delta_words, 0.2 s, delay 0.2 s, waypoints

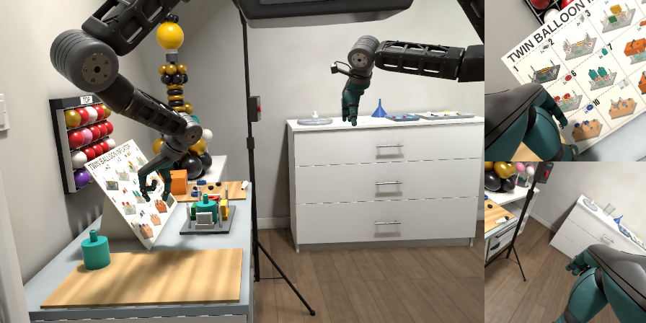R 327 152 1187, 0 100 0, 7 0 100, 96, tips 15 -12 123, 21 106 124, 4 106 125, -13 107 122. L -268 327 1055, -1 100 0, 100 1 -5, 20, tips 15 -23 124, 15 -71 125, 6 -44 72, -10 -40 66. Base. Camera 476, -1 22 98, 100 6 0

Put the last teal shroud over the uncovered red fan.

R right 1 up 1 tipaway 0 L left 80 near 80 ccw 18 close 1t500500500i500501500m500500502r500500500 B500501500
